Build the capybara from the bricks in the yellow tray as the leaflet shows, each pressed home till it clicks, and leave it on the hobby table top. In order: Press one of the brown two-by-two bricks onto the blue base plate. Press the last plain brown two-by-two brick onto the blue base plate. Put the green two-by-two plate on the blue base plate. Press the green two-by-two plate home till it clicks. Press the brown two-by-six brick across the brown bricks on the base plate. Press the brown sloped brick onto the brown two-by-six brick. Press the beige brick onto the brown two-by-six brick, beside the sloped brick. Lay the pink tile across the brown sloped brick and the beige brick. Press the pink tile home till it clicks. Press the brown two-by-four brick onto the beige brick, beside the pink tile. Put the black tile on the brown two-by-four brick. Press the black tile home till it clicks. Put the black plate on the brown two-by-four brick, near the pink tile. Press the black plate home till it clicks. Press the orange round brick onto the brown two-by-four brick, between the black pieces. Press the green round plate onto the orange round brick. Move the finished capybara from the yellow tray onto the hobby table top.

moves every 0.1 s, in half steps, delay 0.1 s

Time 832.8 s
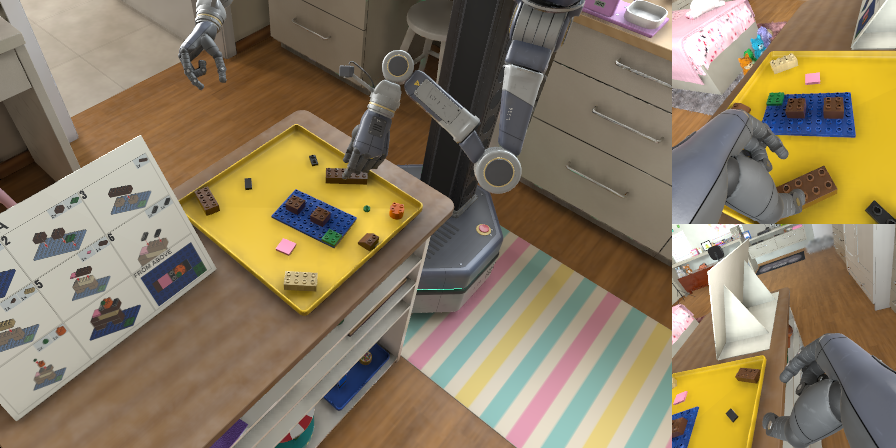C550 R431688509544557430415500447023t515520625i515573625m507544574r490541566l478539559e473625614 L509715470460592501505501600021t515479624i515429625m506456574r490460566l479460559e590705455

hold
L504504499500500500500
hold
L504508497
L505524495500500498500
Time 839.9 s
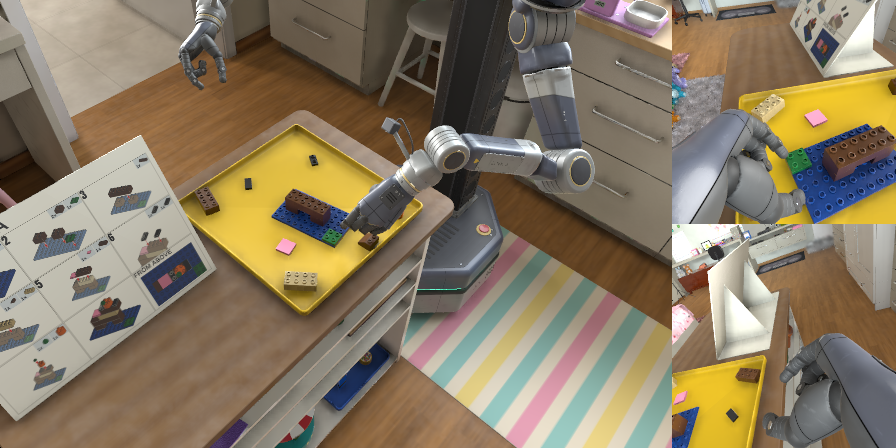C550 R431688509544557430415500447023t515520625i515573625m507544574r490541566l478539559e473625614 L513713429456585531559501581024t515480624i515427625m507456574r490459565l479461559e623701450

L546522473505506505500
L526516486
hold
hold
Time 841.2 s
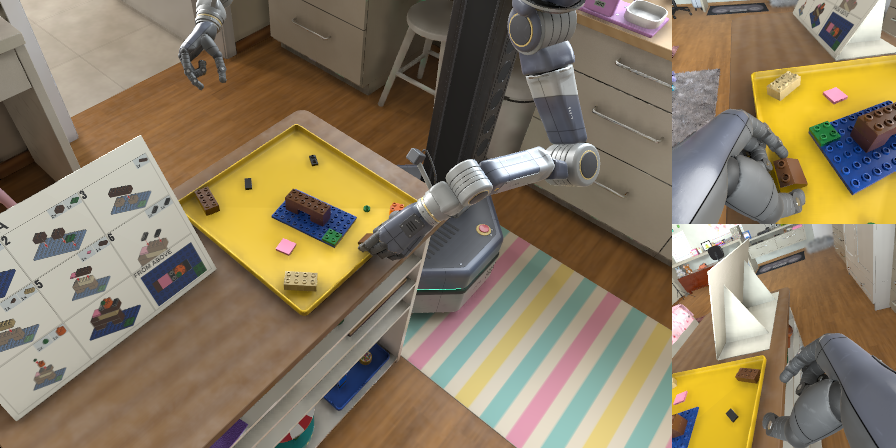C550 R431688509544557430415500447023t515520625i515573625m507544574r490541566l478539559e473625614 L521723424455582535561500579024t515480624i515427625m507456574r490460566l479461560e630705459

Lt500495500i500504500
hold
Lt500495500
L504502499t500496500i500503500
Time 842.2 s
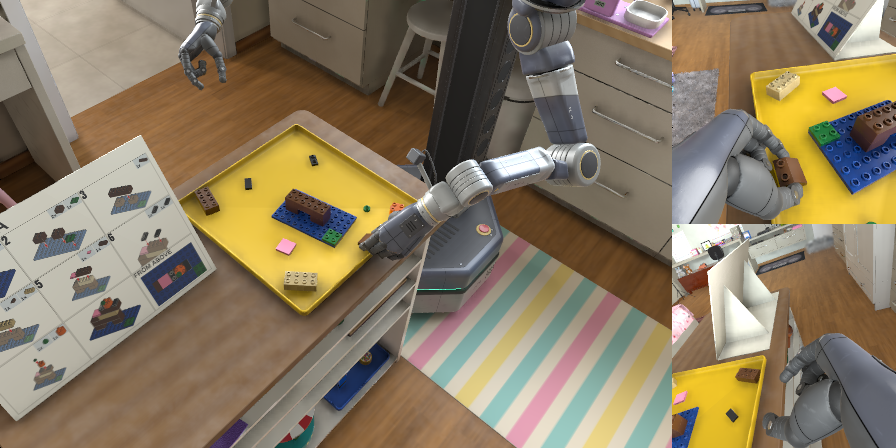C550 R431688509544557430415500447023t515520625i515573625m507544574r490541566l478539559e473625614 L521723424455582536562500578014t515473624i515431625m507456572r490460564l479460558e630704459

L483440511500498500500m500500497r500500497l501500498e481474452
L458440529500496500500m500500497l500500498e458476448
L438448542500494500500m500500497r500500497l500500498e435480447
L426460546500492500500e422480451
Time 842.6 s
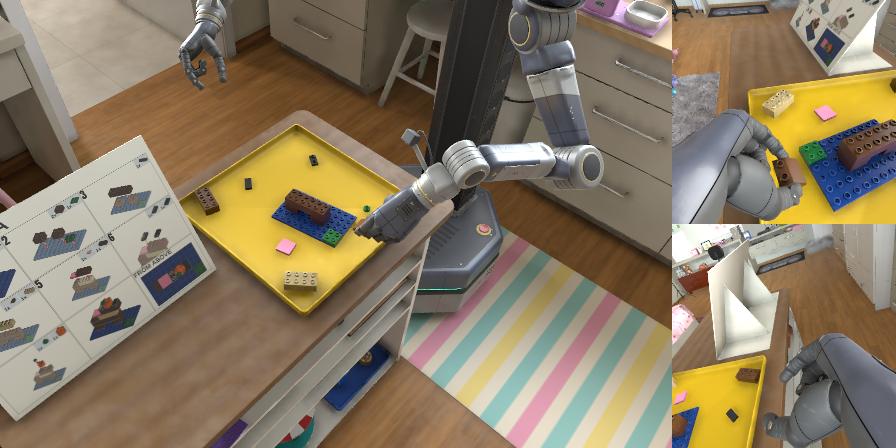C550 R431688509544557430415500447023t515520625i515573625m507544574r490541566l478539559e473625614 L516712427455582535561500579014t515473624i515432625m507456568r490460561l479460555e627700451

L422472548500492502500m500500497r500499497l500499498e411482459
L421482550500492502500e406482466
L421492552498492500500m500500497l500499498e401482475
L423500550498494500500e401482485
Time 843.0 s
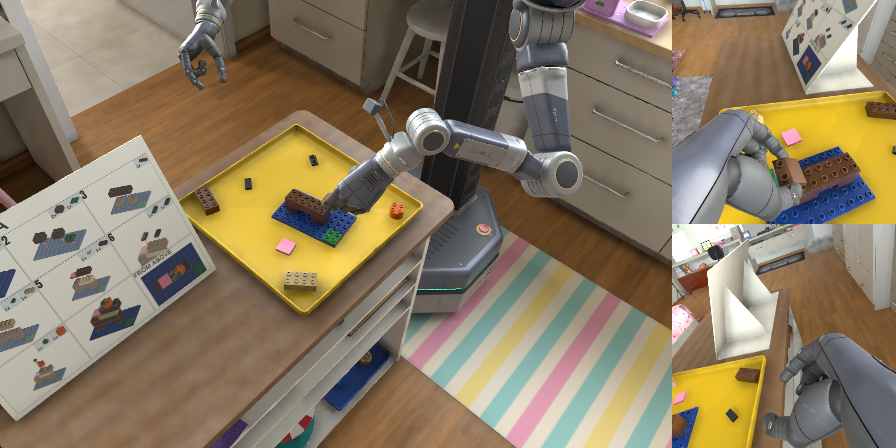C550 R431688509544557430415500447023t515520625i515573625m507544574r490541566l478539559e473625614 L498705438453582532556500583014t515473624i515432625m507456565r490459558l479460553e611697443

L434514542500494502500m500499498r499499499l500499499e417488496
L456530529e442496505
L478530515
L493516505500498500500r500498499l500500499
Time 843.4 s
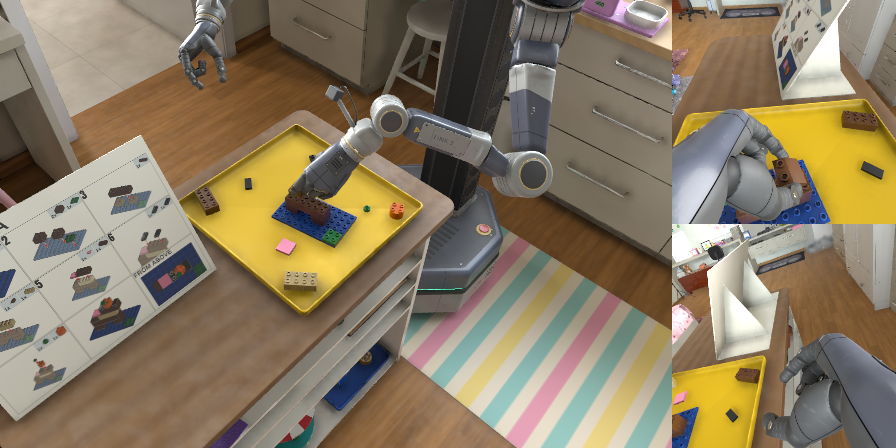C550 R431688509544557430415500447023t515520625i515573625m507544574r490541566l478539559e473625614 L482708447451582530553500585014t515473624i515432625m507455562r490459557l478458551e596696443

L502506502
hold
hold
L504508499498502500500
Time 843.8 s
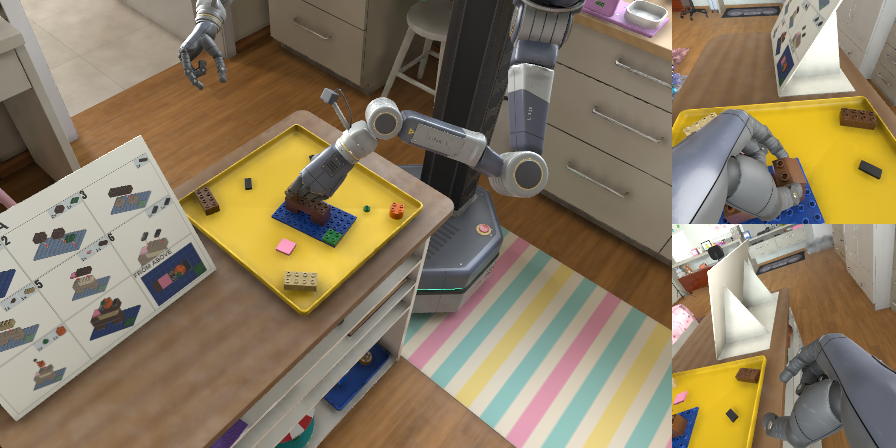C550 R431688509544557430415500447023t515520625i515573625m507544574r490541566l478539559e473625614 L482709448451582530552500585014t515473624i515432625m507455562r490457556l478459551e596697443

L504514501
L504512501
L502508500
L502510498
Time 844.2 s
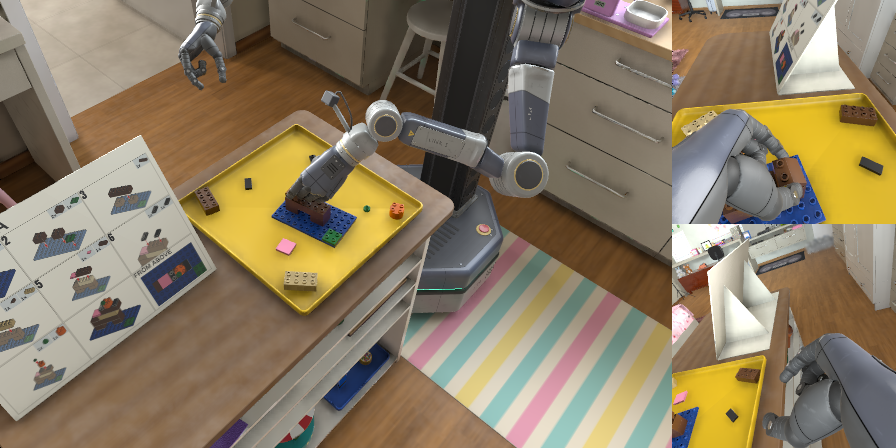C550 R431688509544557430415500447023t515520625i515573625m507544574r490541566l478539559e473625614 L482711448451582529553501585014t515473624i515432625m507455562r490457556l478459551e597698444

L504514499
L504520499
L504526499
L504522499500500498500
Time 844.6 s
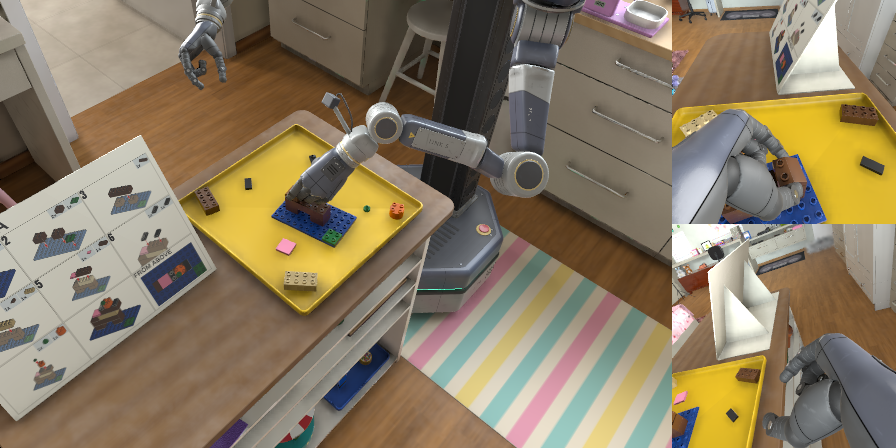C550 R431688509544557430415500447023t515520625i515573625m507544574r490541566l478539559e473625614 L482712448451582529553502585014t516473624i515432625m507455562r490457556l478459551e597698445

Lt499481495i503519495
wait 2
L502520500t499474491i504525491
L502522500t499473490i504527490
L504524499t499472490
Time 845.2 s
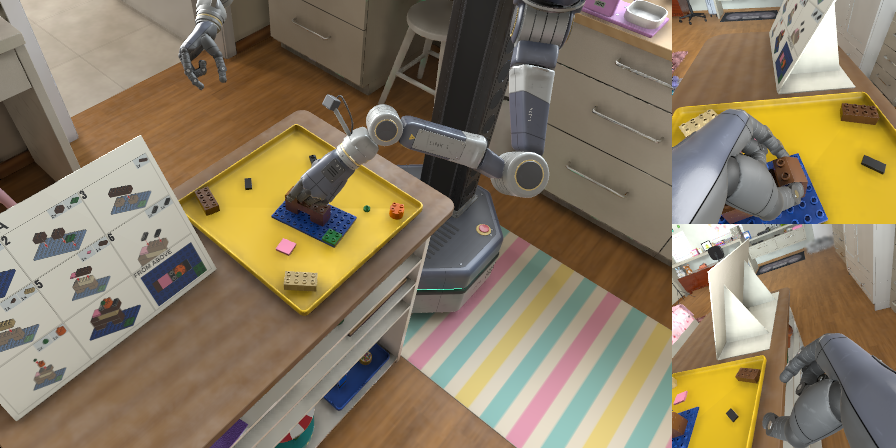C550 R431688509544557430415500447023t515520625i515573625m507544574r490541566l478539559e472625614 L482713448450582529553502585014t516473624i515433625m507455562r490457556l478459551e598699445

L504526499
Lt502472490
hold
L502526500
hold
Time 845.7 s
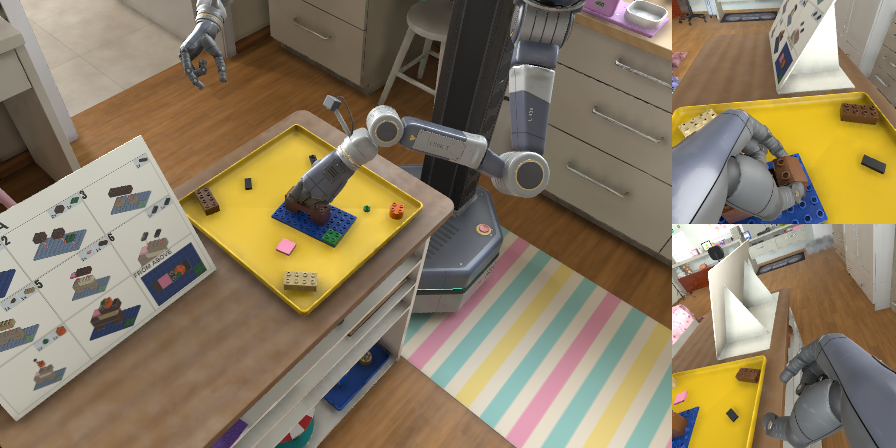C550 R431688509544557430415500447023t515520625i515573625m507544574r490541566l478539559e472625614 L482713448450582529553503585014t517473624i515433625m507455562r490457556l478459551e598699446

L502524502
L502512502
L502500502t500479493i503520494
L502500500t500493498i501507498
Lt501501500i500499500
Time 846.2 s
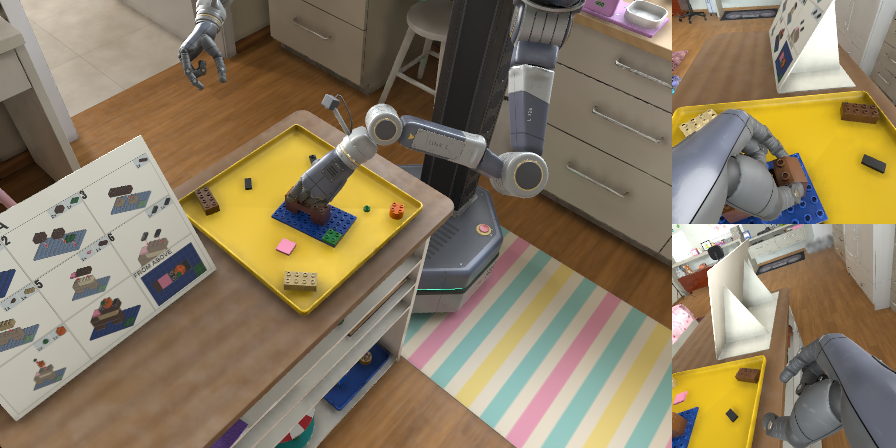C550 R431688509544557430415500447023t515520625i515573625m507544574r490541566l478539559e472625614 L482713448451582529553501585015t516473624i515432625m507455562r490457556l478459551e597699445

Lt501502500i500498500
Lt501503500i500497500
Lt501503500i500497500
hold
Lt499503500i500499500m500501505r500500503l500501501
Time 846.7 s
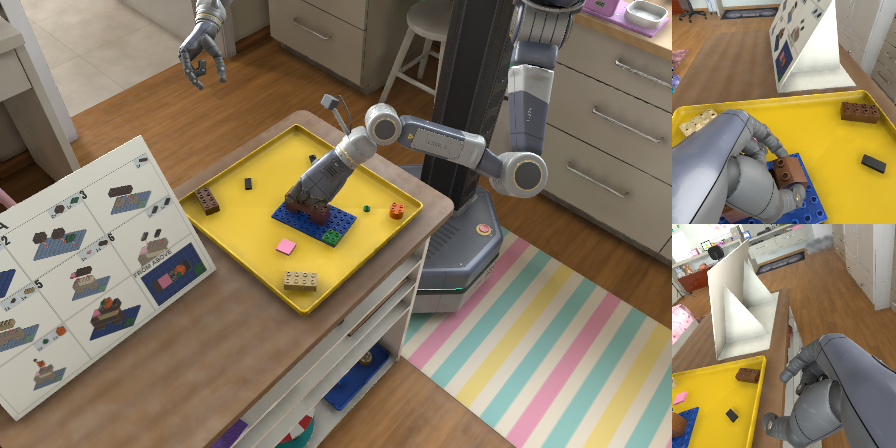C550 R431688509544557430415500447023t515520625i515573625m507544574r490541566l478539559e473625614 L482713448452583529553501585020t517477624i515429625m507455562r490457556l478459551e597699445

L504494499t498502500m500501506r500500504l501502505e482486489
L504464499t498502500m500500506r500502504l501501504e474474478
L505438493500498500500i500499500m499500506r500502506l501501506e466464473
L506454461500488498500m499500505r500502505e470466476
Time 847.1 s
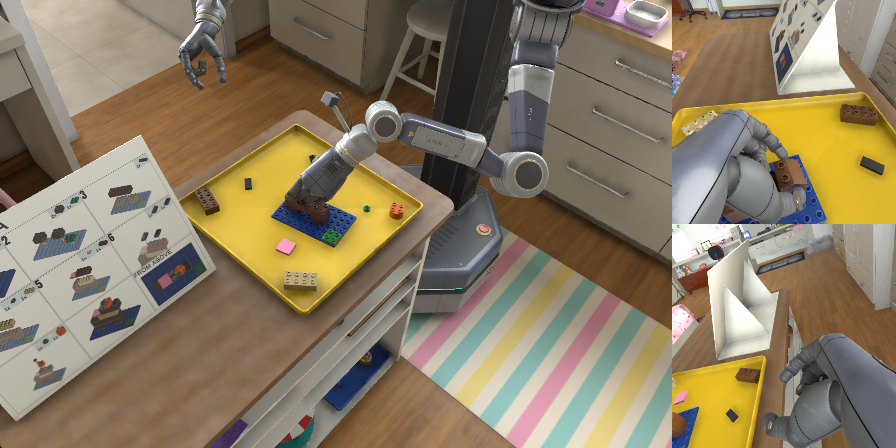C550 R431688509544557430415500447023t515520625i515573625m507544574r490541566l478539559e473625614 L482709448451583529553501585022t516479624i515428625m507456568r490457560l478460554e596697443

L509486424499478496500t499501500m500501504r500501504l500501504e477476483
L510510403499472496500m500500502l500500502e484484488
L511522399497470496500m500500502r500500502e484486490
L511526401497470496500e481486493
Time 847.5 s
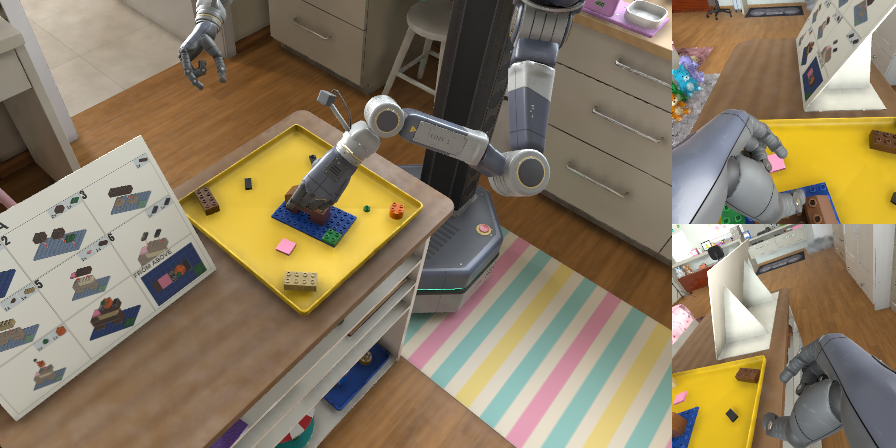C550 R431688509544557430415500447023t515520625i515573625m507544574r490541566l478539559e473625614 L483705431450584520537500593024t515480624i515426625m506457573r490460565l478461559e595692439

L512528403497470496500e477486493
L510530405499472496500e475484494
L509532412499474496500e471484494
L507532428499478496500e471486496
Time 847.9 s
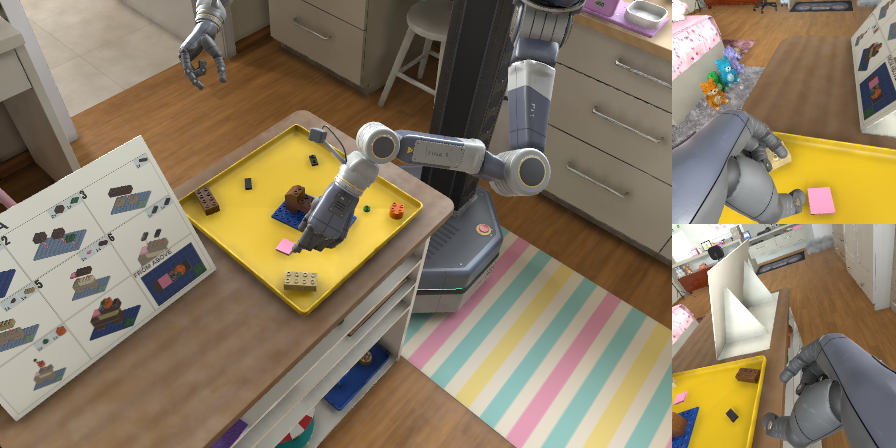C550 R431688509544557430415500447023t515520625i515573625m507544574r490541566l478539559e473625614 L485710411449586510519500598024t515480624i515426625m506457574r490459566l478461559e594691438

L506530446498484498500e473490498
L504518473498490500500
L505508493
L504502499500500500500
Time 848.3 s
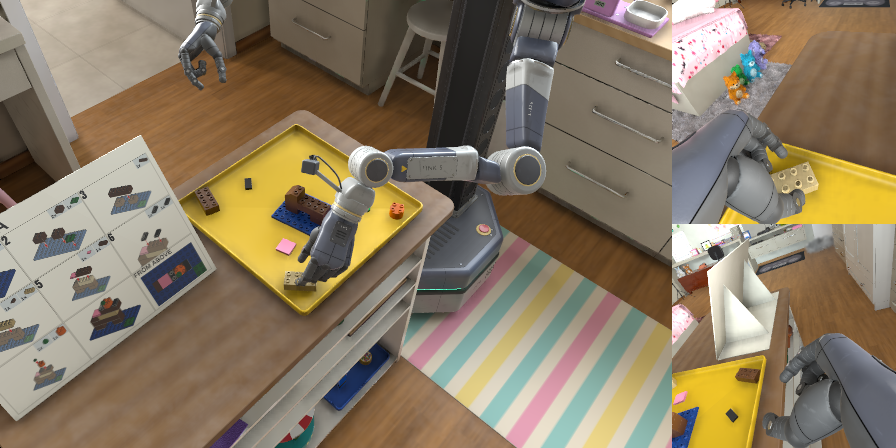C550 R431688509544557430415500447023t515520625i515573625m507544574r490541566l478539559e473625614 L486716399450586502506501600024t515480624i515426625m506457574r490459566l478461559e591690438

hold
hold
L502522502
L502540502502500500500
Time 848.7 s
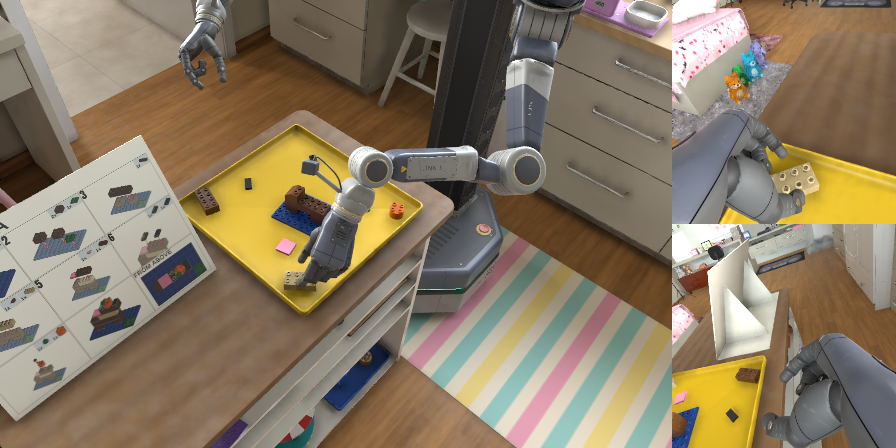C550 R431688509544557430415500447023t515520625i515573625m507544574r490541566l478539559e473625614 L486716399450586502506501600024t515480624i515426625m506457574r490459566l478461559e591690439

L502536502
L504522499
L504512499
hold
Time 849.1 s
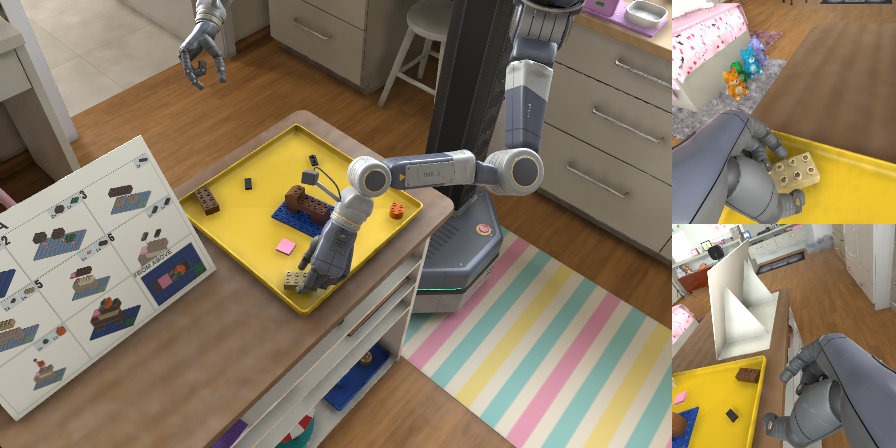C550 R431688509544557430415500447023t515520625i515573625m507544574r490541566l478539559e473625614 L486723399450587503506500600024t515480624i515426625m506457574r490459566l478461559e592692440

hold
Lt500496500i500503500
Lt500495500
Li500504500
Lt500496500i500503500
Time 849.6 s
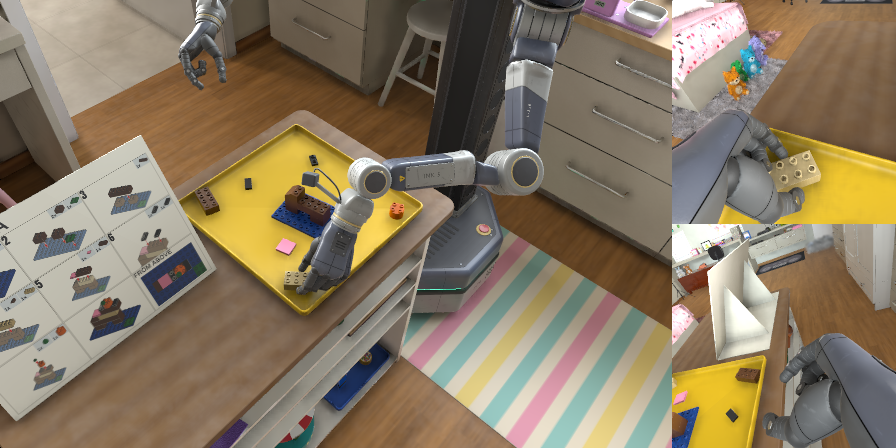C550 R431688509544557430415500447023t515520625i515573625m507544574r490541566l478539559e473625614 L486723399450587503506500600020t515477624i515428625m506457574r490459566l478461559e592692440

Lt500497500i500504500
Lt500496500
Lt500498500i501502500
Lt501490498i502509498m500500498r500500498l500500498
Lt501483495i502517495m500500497r500500497l501500497
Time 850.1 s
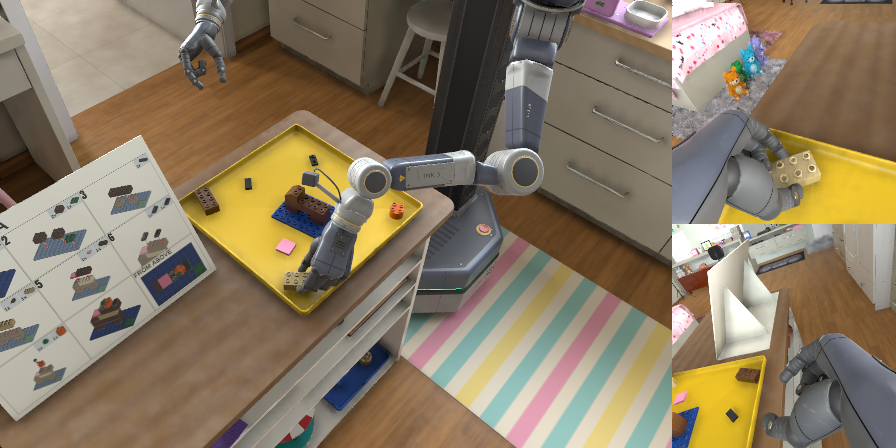C550 R431688509544557430415500447023t515520625i515573625m507544574r490541566l478539559e473625614 L486723399450587503506500600016t515474625i515430625m506457574r490459566l478461559e592692440

Lt501481494i502518495m500500497
L502498502t501481494i502519495m500500497r500500497l501499497
L504474512500504500500m500500497r500500497
L506448527500510500500t502482495m500500497l500500498e496480484
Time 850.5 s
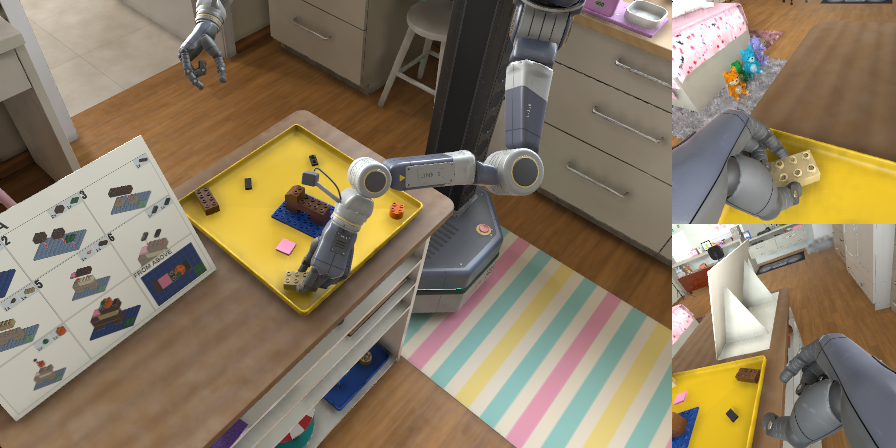C550 R431688509544557430415500447023t515520625i515573625m507544574r490541566l478539559e473625614 L486720400450587504507500600013t515472624i515431625m506457570r490459562l479460555e592692440

L512444553500518500500m500500497r500500497l500500498e506486487
L516456580500526500500e512498496
L518468594500532500500m500500497r500499497l500499498e514506502
L519478598500534500500e513506504
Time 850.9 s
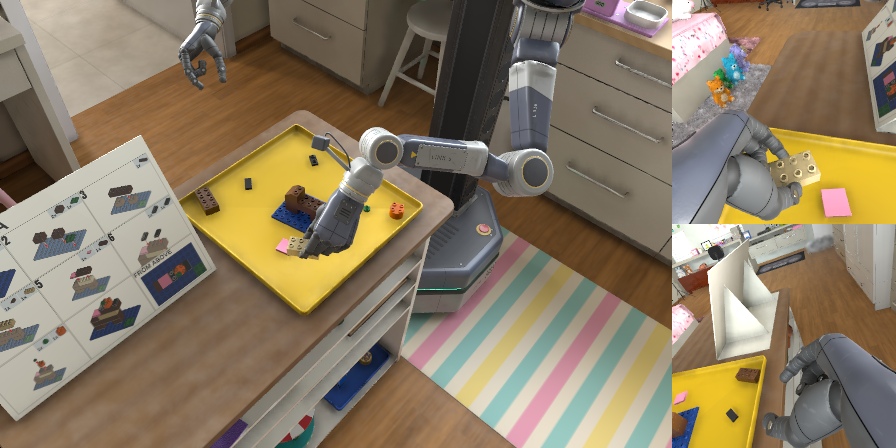C550 R431688509544557430415500447023t515520625i515573625m507544574r490541566l478539559e473625614 L488710414451587511522500598013t515472624i515431625m506457567r490460559l479460553e596691439

L519486598500534500500m500500497r500499498l500499498e509506505
L516492595500534500500e503506506
L514502579502528500500e499508504
L513510559502520500500m500499499r499499499l500499499e495506505
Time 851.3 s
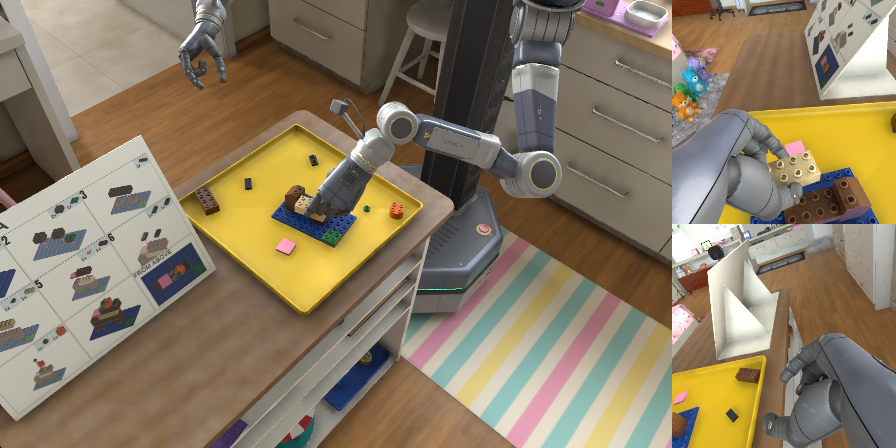C550 R431688509544557430415500447023t515520625i515573625m507544574r490541566l478539559e473625614 L491707435455587522545501589013t515472624i515431625m506457564r490459557l478459551e601695441

L509510531500512500500e490500502
hold
hold
L502502500
hold
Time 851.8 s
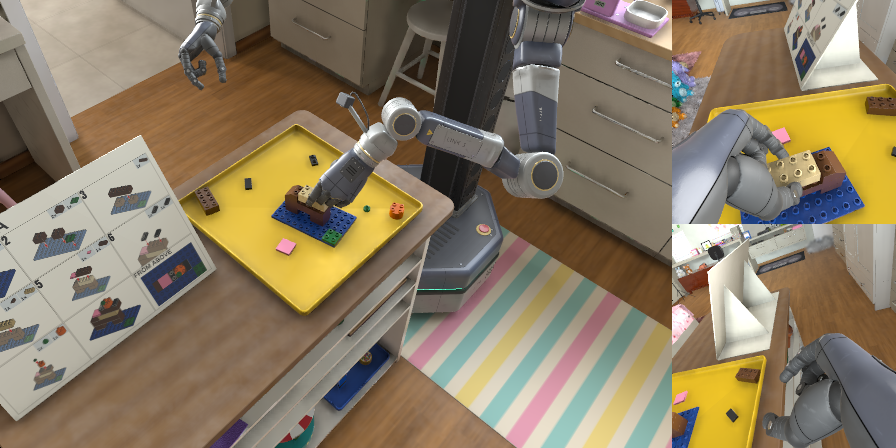C550 R431688509544557430415500447023t515520625i515573625m507544574r490541566l478539559e473625614 L492709441457587525552501586014t515472624i515431625m506456563r490458556l478458551e603696442

L500508502502498502500
L501514504
L500512502
L502506500
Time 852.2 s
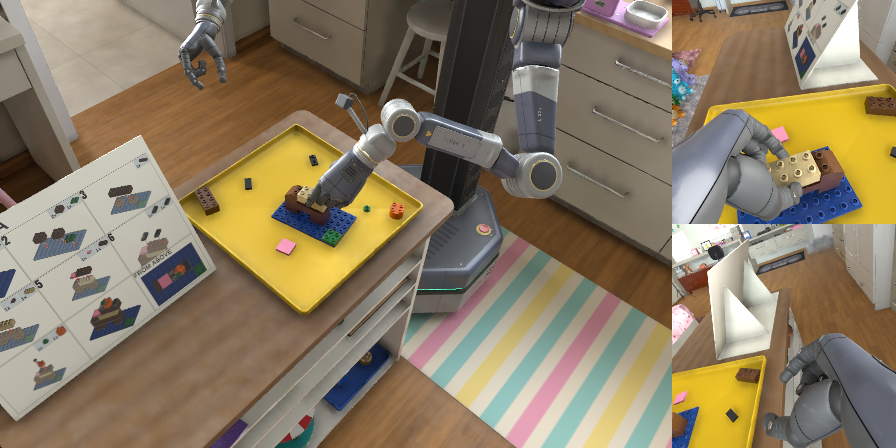C550 R431688509544557430415500447023t515520625i515573625m507544574r490541566l478539559e473625614 L492710442456586526551500586014t515472624i515431625m506456563r490458556l478458551e603697443

L504504499
L504506499
L504510499
L504512499
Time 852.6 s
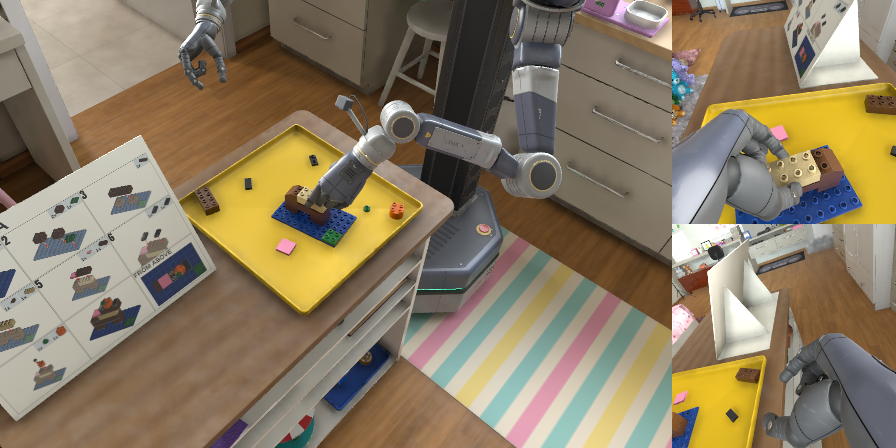C550 R431688509544557430415500447023t515520625i515573625m507544574r490541566l478539559e473625614 L492711442456586526551500586014t515472624i515431625m506456563r490458556l478458551e603698444

L502514500
L502516500
hold
hold
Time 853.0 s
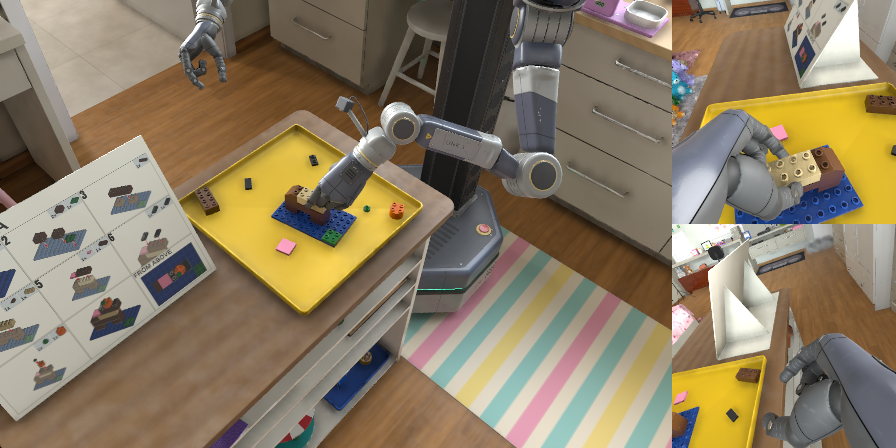C550 R431688509544557430415500447023t515520625i515573625m507544574r490541566l478539559e473625614 L492711442456586525551501586014t516472624i515432625m506456563r490458556l478458551e604698444

L502522500t501477493i503523493r500499500
L502530500t503467486i506533486l500500501
L502534500t503465485i506534485
L504536499
